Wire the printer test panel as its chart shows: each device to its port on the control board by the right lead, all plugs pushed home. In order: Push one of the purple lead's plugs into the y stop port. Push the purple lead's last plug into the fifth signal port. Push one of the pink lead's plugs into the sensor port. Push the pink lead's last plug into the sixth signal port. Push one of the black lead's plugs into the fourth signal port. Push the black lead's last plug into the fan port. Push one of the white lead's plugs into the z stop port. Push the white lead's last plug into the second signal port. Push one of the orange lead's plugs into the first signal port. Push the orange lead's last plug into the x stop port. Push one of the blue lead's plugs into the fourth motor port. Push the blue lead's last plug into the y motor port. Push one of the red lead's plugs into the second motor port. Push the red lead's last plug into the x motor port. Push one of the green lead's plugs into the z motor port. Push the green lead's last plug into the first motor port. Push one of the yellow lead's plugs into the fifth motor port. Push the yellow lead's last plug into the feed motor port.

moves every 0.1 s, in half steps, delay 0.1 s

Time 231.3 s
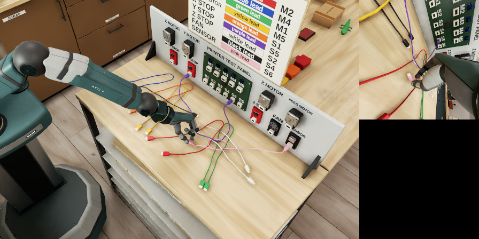C551 R505744422530586459581500558001t515535624i516558625m506543574e395647422

R497508497
R500508498
hold
R500510498i500501501
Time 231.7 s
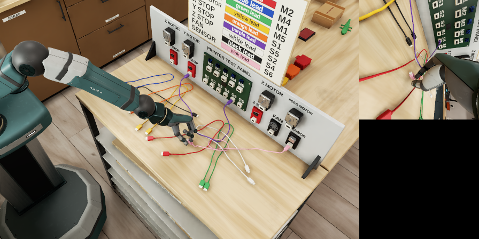C551 R505745421532585457580499559000t515535624i516557625m506543574e395647422

R500510500
R502510502i500502501
R505510503
R507510505
R507510505i499504501
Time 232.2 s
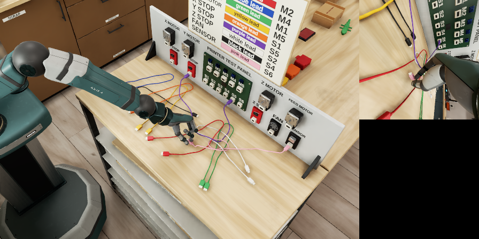C551 R506745422532585458580499559000t515535625i516556625m506543574e396648422

R505512503498498502500i500504501
R505508503i500502500
R503506503i500501500
R505508503
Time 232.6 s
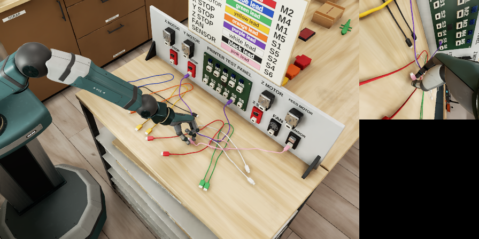C551 R507746423532585458580500560002t515535625i516560626m506544574e397649423

Ri500499500
Ri500498500
hold
hold
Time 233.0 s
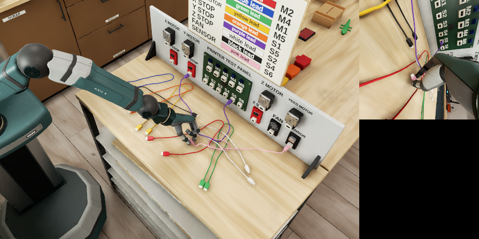C551 R507747423532585458580500560002t515535625i516560626m506544574e397650423

Ri500498499
hold
Rt500501500
Ri500498499
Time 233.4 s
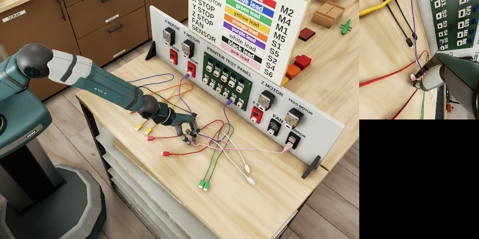C551 R507747423532585458580500560002t515535625i516559626m506544574e397650423

hold
hold
Rt500502499i500499500
Rt500500499i500501500
